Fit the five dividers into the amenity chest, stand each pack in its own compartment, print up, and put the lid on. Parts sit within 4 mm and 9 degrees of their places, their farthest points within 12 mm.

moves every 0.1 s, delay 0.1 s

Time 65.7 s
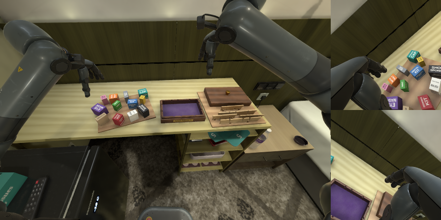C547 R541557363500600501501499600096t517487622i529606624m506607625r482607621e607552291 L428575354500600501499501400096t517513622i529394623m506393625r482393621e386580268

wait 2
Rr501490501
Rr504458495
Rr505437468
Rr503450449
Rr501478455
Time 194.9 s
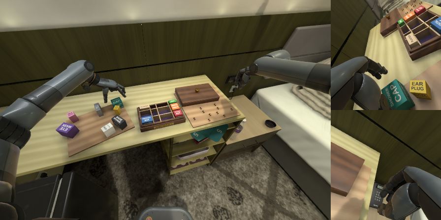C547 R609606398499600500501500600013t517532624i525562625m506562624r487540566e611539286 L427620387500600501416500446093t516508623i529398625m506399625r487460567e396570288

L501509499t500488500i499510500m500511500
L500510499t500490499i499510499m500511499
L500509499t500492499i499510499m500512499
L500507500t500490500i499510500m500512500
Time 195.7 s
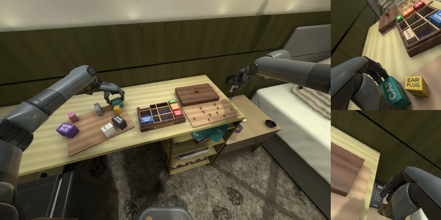C547 R609606398499600500501500600013t517532624i525562625m506562624r487540566e611539286 L427626387500600500416500445054t517489624i527418625m506418624r487460566e397572288

L500498500t500492500i500504500m500504500r500500497
L500489500t500493499i500505499m500505499r500500497
L501476500r500500497
L502463500r500500497e495484500
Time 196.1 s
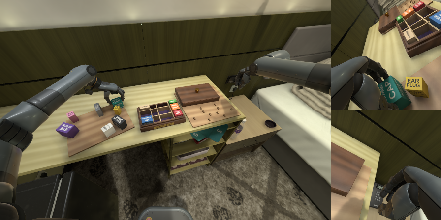C547 R609606398499600500501500600013t517532624i525562625m506562624r487540566e611539286 L427621387500600500416500445052t516488624i527419624m506419624r487459561e396571287

L505457497e494481500
L518462491500503500500r500499497e494485498
L532472485500507500500e495490496
L540483481500508500500
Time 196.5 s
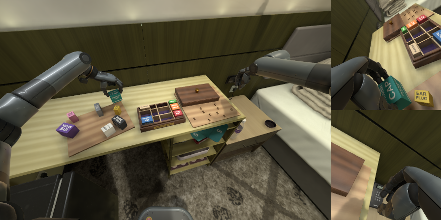C547 R609606398499600500501500600013t517532624i525562625m506562624r487540566e611539286 L433606384500600501415500448052t516488623i527419624m506419624r487459558e393564287

L544491479499509500500t501492500r500499498
L545498478499509499500
L545499478500509499500
L545501477500509500500
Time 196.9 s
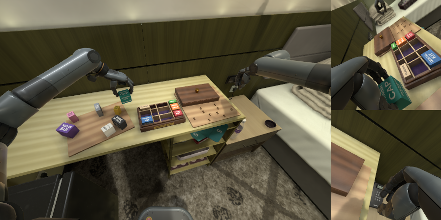C547 R609606398499600500501500600013t517532624i525562625m506562624r487540566e610539286 L451603375500600500409500460052t517488624i527419624m506419624r486458556e393565287

L544502478500509500500
L542507480500507499500
L537513482500506499500e506506505
L523518488
